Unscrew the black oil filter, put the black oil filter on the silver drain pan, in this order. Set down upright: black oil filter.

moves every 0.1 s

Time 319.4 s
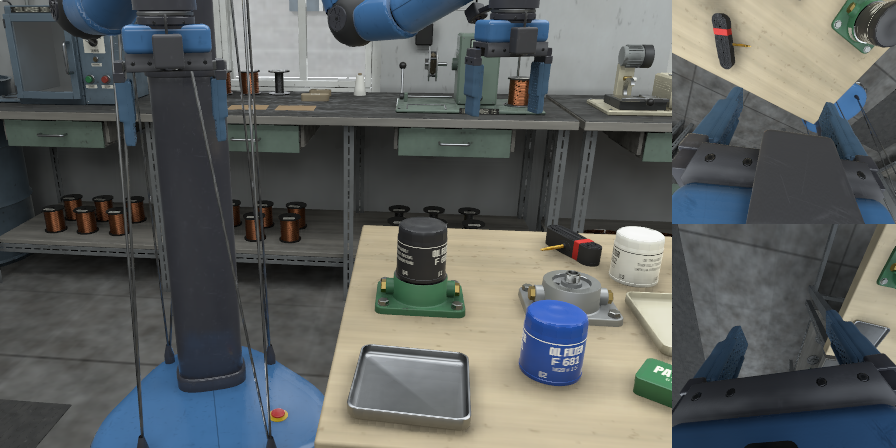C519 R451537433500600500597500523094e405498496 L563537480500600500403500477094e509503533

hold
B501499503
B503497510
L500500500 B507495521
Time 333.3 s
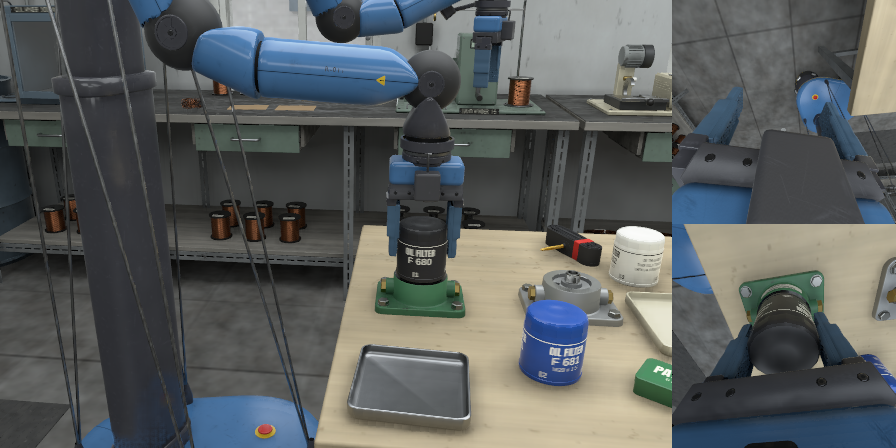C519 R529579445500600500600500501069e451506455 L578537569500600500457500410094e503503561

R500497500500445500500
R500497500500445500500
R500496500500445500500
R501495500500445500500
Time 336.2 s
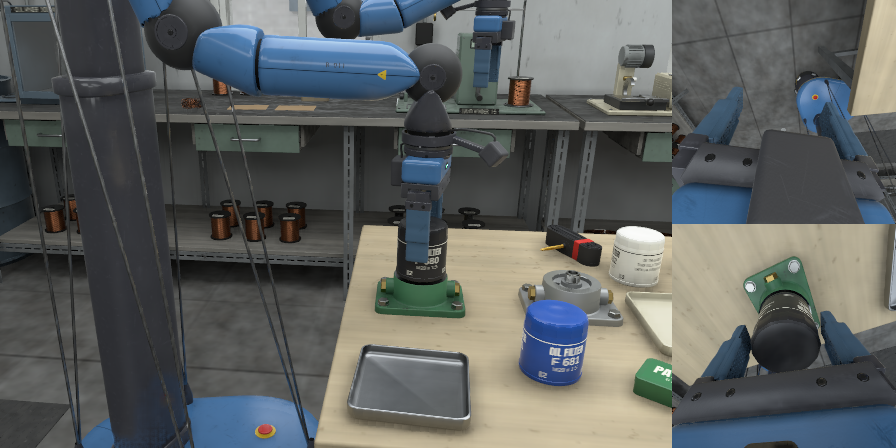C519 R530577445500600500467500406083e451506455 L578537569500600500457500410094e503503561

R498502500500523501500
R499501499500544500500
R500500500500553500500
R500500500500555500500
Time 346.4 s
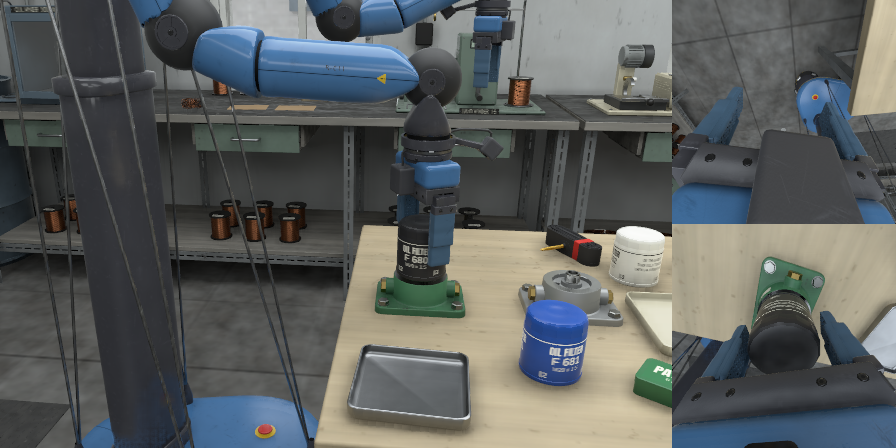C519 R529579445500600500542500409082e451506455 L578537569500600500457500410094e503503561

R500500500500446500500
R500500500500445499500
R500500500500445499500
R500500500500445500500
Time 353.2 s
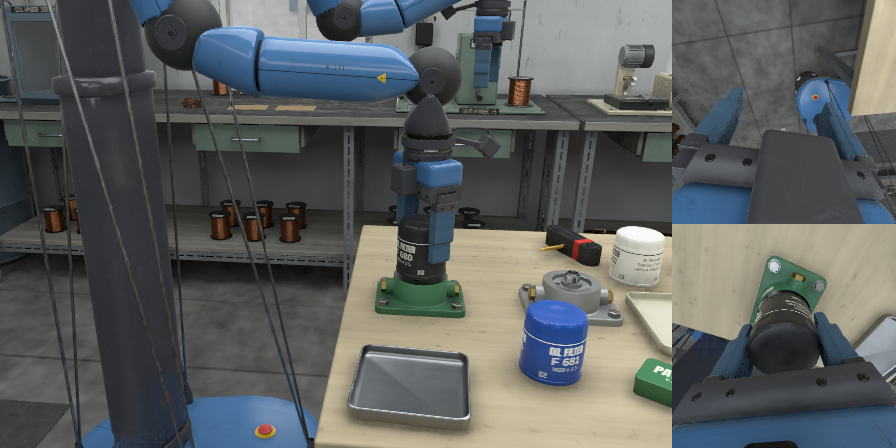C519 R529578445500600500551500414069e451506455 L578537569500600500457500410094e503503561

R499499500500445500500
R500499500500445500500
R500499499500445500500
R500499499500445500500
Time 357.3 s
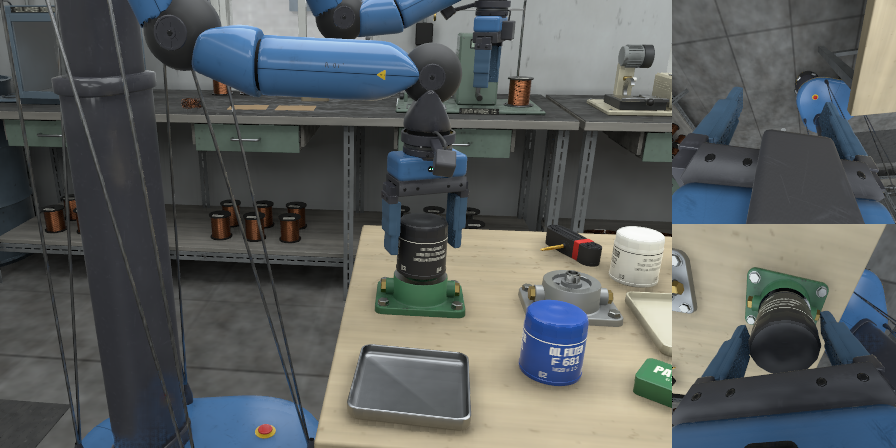C519 R529577445500600500401500484082e451506455 L578537569500600500457500410094e503503561

R500501500500555500500
R500501500500555500500
R500500500500555500500
R499501500500555501467
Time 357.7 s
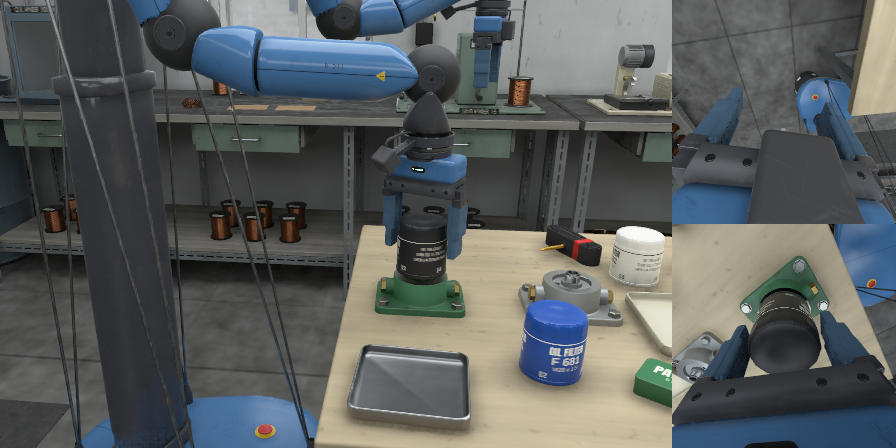C519 R529578445500600500422500563082e451506455 L578537569500600500457500410094e503503561

R500501500500555501500
R500500500500551500500
R500499500500532500500
R500499500500508500500
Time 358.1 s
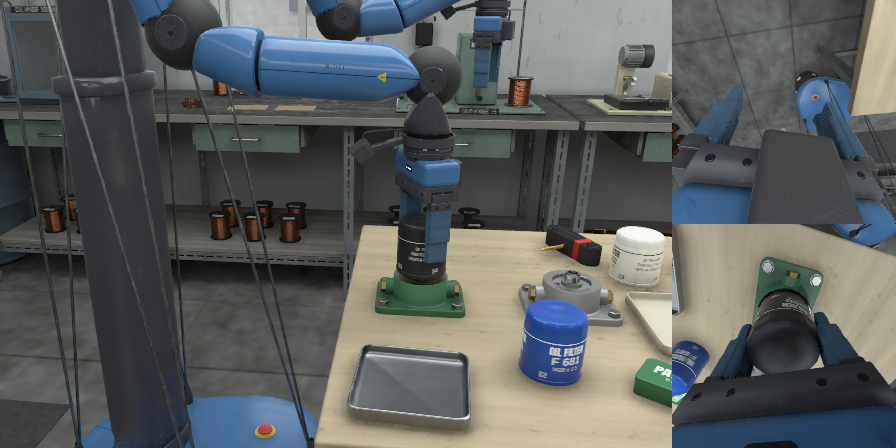C519 R529578445500600500471500596069e451506455 L578537569500600500457500410094e503503561

R500499500500478500500
R500499500500455500500
R500499500500446499500
R500499500500445500500
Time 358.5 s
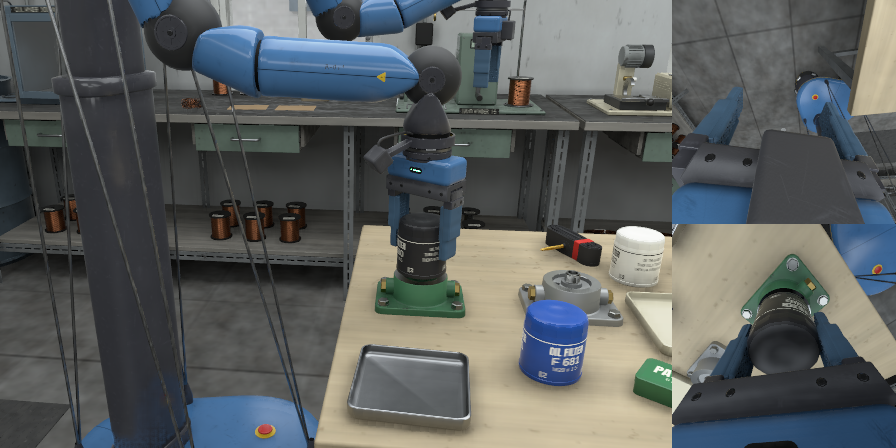C519 R529578445500600500419500558069e451506455 L578537569500600500457500410094e503503561

R500499500500445500500
R500499500500445500500
R500498500500446500500
R500498500500445500500
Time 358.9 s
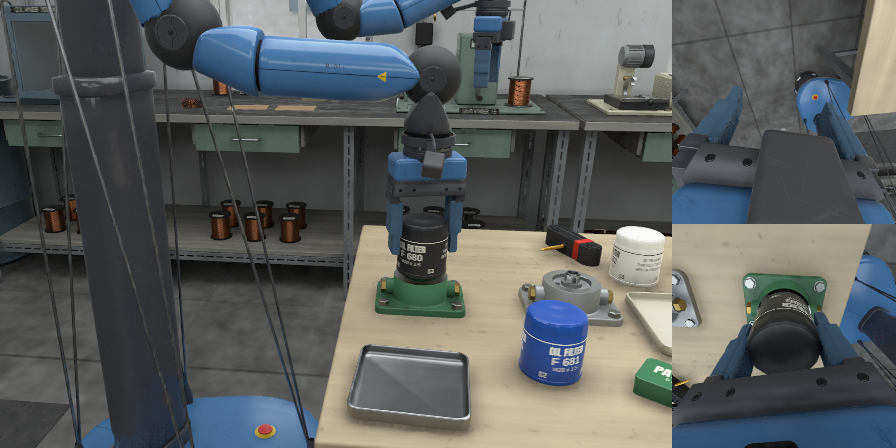C519 R529578445499600500402499479069e451506455 L578537569500600500457500410094e503503561

R500497500500445500500
R500497500501445499500
R500497500501445499500
R499498500500449500500
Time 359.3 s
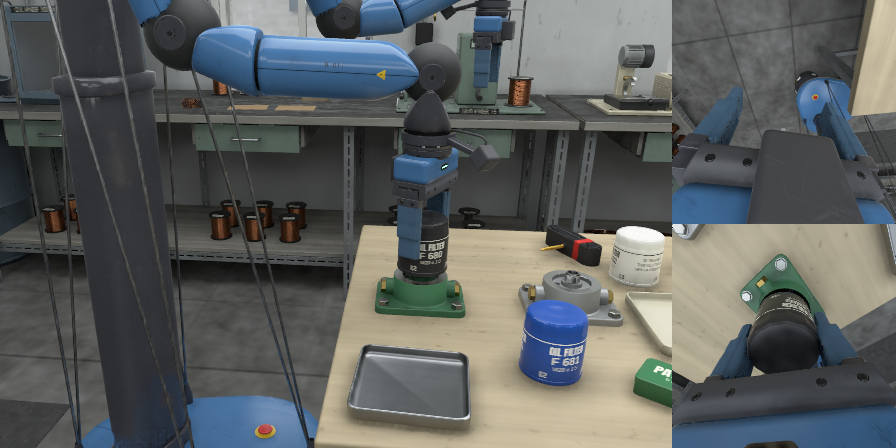C519 R529577445500600500450500414069e451506455 L578537569500600500457500410094e503503561

R499498500500468500500
R500499500500489500500
R500499500
hold
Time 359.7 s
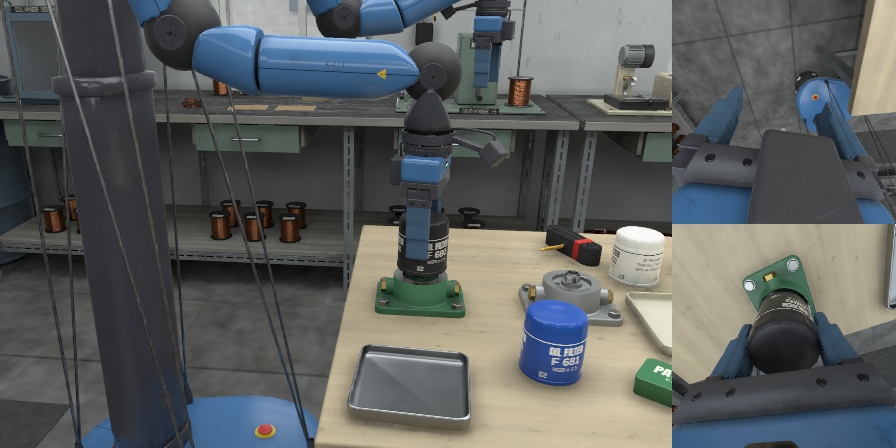C519 R529577445500600500467500406069e451506455 L578537569500600500457500410094e503503561

R499498500
R499492500500504500500
R500484500500508500500
R500475500500510500500
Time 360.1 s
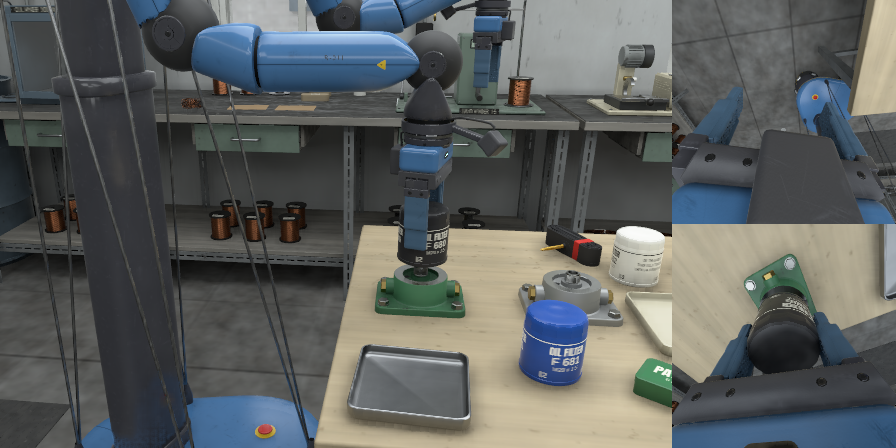C519 R529572445500600500459500409069e450506455 L578537569500600500457500410094e503503561

R499472498500510500500
R497480486500509500500
R495490471500509500500
R493496458500510500500
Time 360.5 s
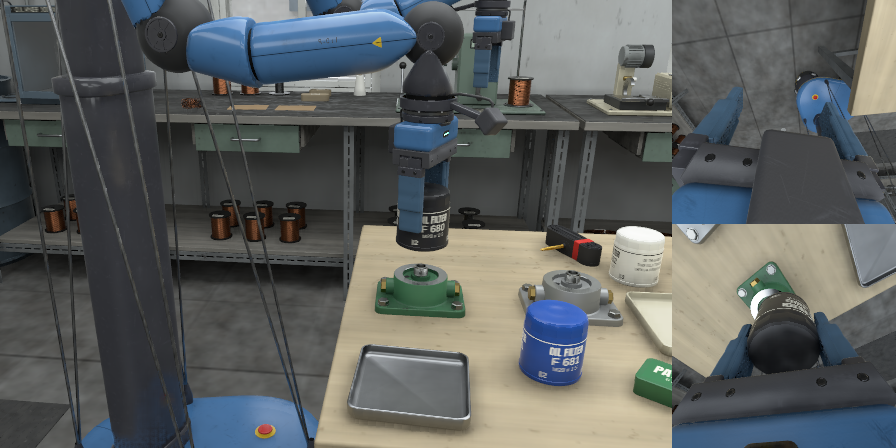C519 R527565437500600500446501416069e449506453 L578537570500600500457500410094e503503561

R492498450500510500500
R491499448500510500500
R491500448499509500500
R491500448499509501500
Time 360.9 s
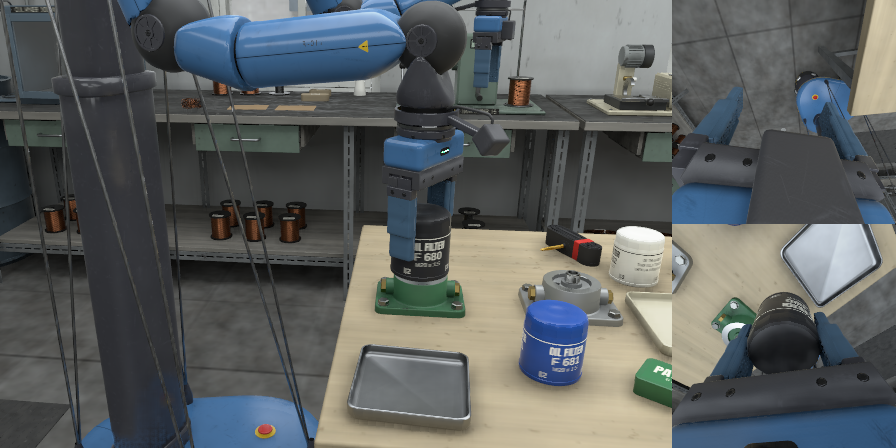C519 R523565414500600501435501424069e450505447 L578537569500600500457500410094e503503561

R492502449499510500500
R492511452499510500500
R492520458500509500500
R495525472500509500500
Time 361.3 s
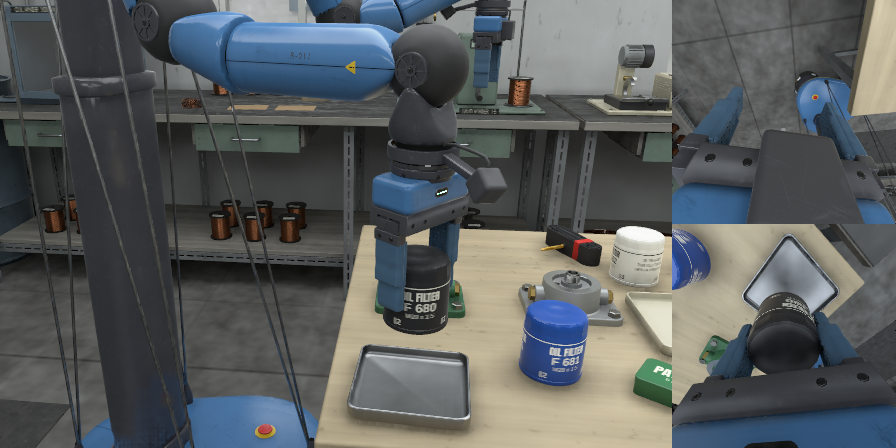C519 R520572394500600501424501435069e453502438 L578537569500600500457500410094e503503561

R498525487499509500500
R499516497499506500500
hold
R500499501
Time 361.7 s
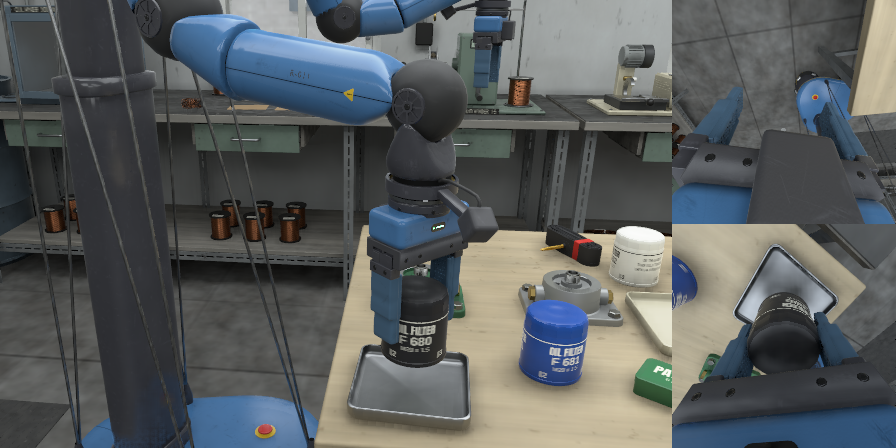C519 R519578392500600500420500441069e455501435 L578537569500600500457500410094e503503561

hold
R500501500
R500510501
R500520501
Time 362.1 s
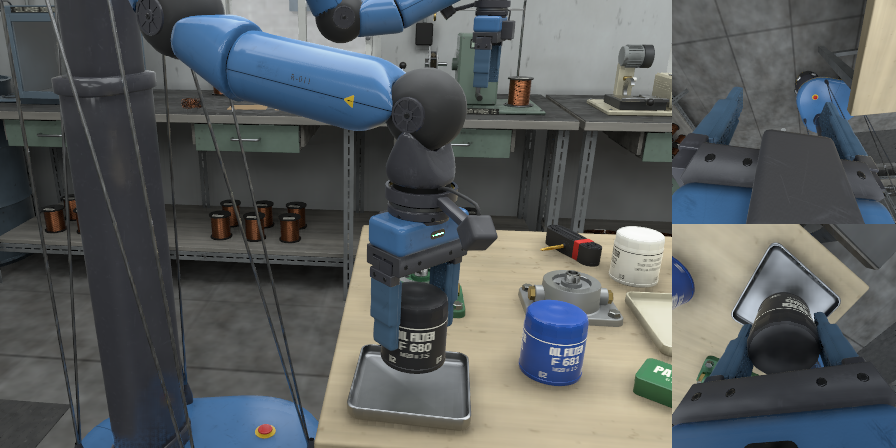C519 R519581392500600500420500440069e455501435 L578537569500600500457500410094e503503561

R500522501
R500519501
R500514501
R500508500
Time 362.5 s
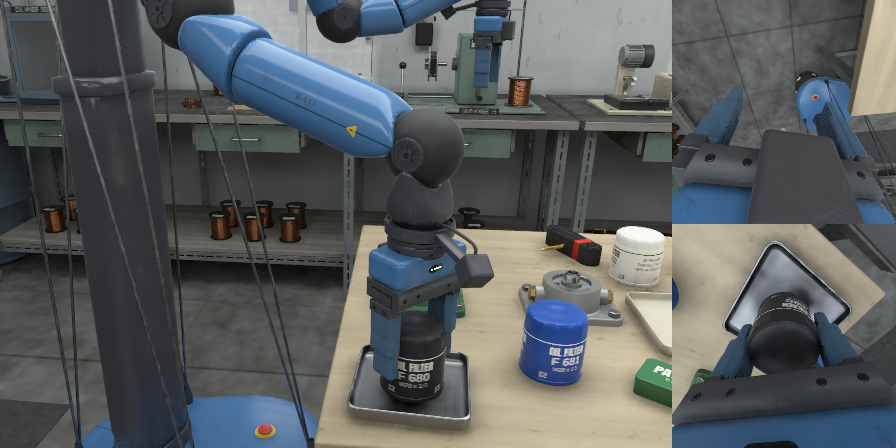C519 R520589393500600500420500440069e458499433 L578537569500600500457500410094e503503561

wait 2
R499501500
hold
R499502500500500500518
hold
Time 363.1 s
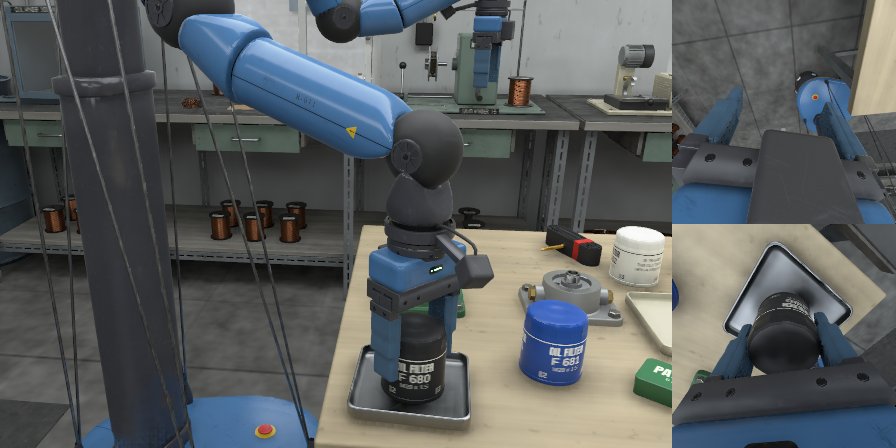C519 R520589392500600500420500440069e458499433 L578537570500600500457500410094e503503561

hold
hold
hold
hold
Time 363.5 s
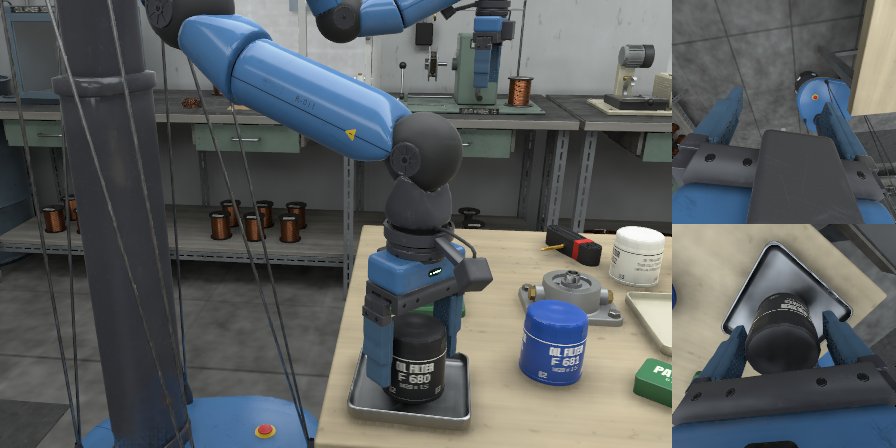C519 R519590392500600500420500440087e458499433 L578537569500600500457500410094e503504561

R500497501
R500489501
R500479500500500500507
R500467500
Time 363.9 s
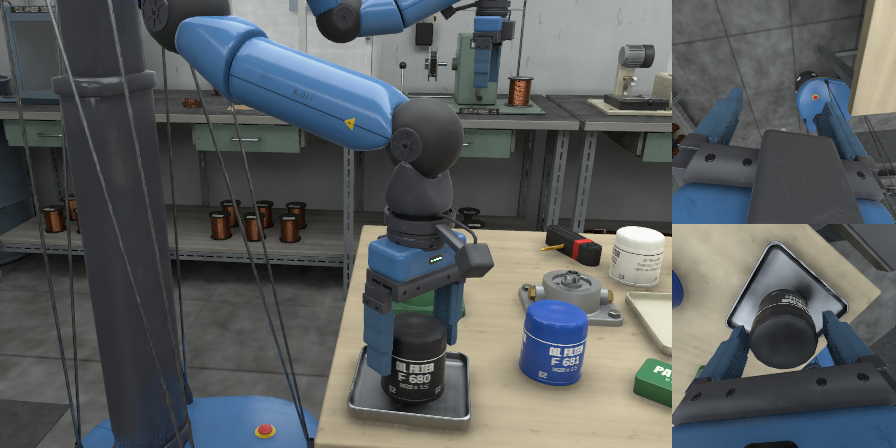C519 R520585392500600500420500440087e456500434 L578537569500600500457500410094e503503561

R498459501
R495456503
R491457505
R488462507
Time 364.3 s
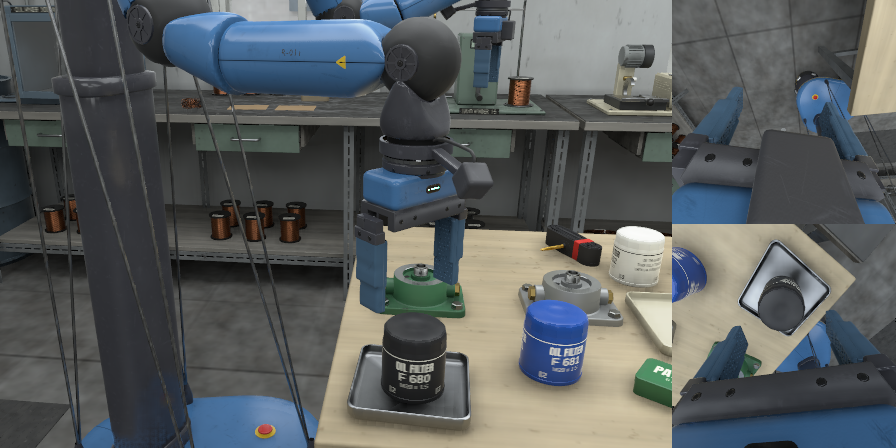C519 R518566394501600500420500440094e451503438 L578537569500600500457500410094e503503561

R488470508
R492484505
R497495502
hold
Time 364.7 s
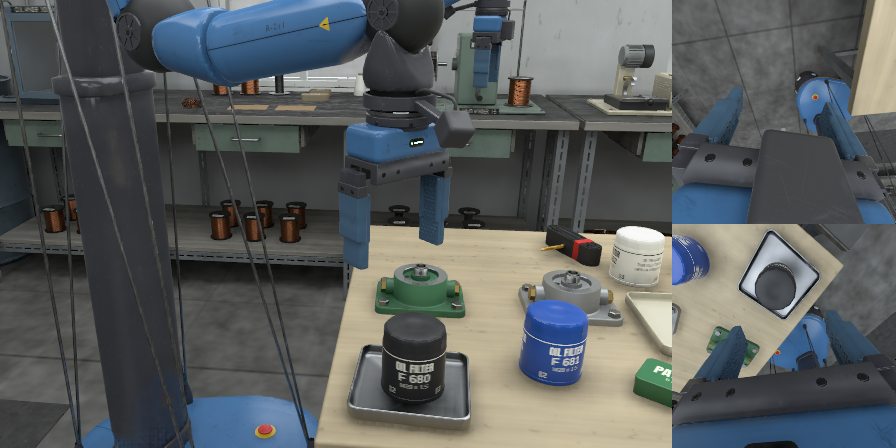C519 R514558396500600500420500440094e448505440 L578537570500600500457500410094e503503561

hold
hold
hold
hold
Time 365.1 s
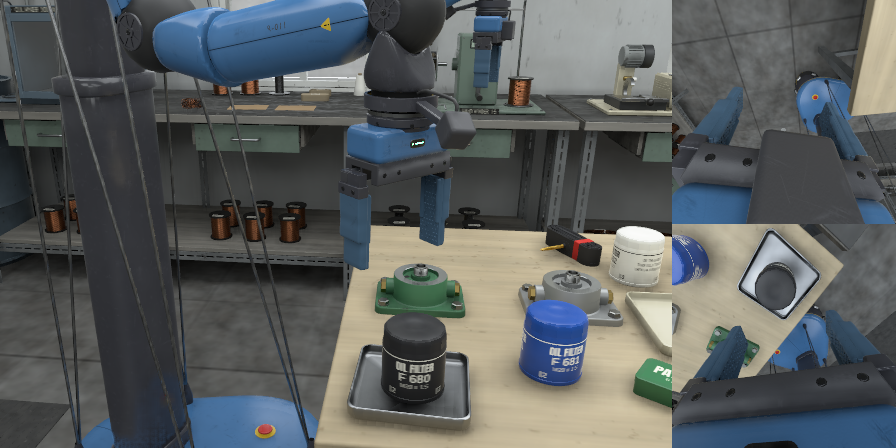C519 R514558396500600500420500440094e448505440 L578537569500600500457500410094e503503561

hold
hold
hold
hold
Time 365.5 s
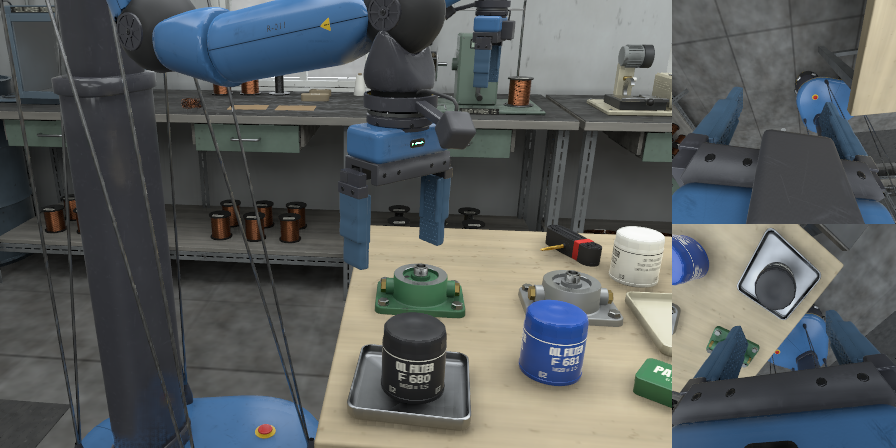C519 R514558396500600500420500440094e448505440 L578537569500600500457500410094e503503561

hold
hold
hold
hold
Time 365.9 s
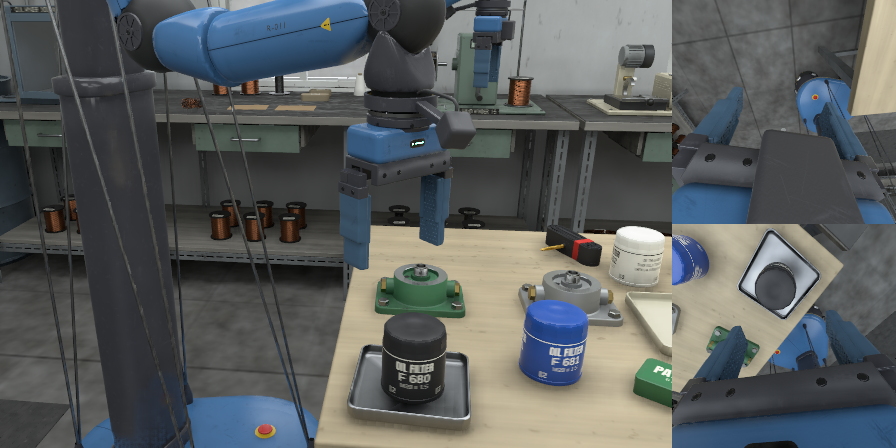C519 R514558396500600500420500440094e448505440 L578537569500600500457500410094e503503561

done
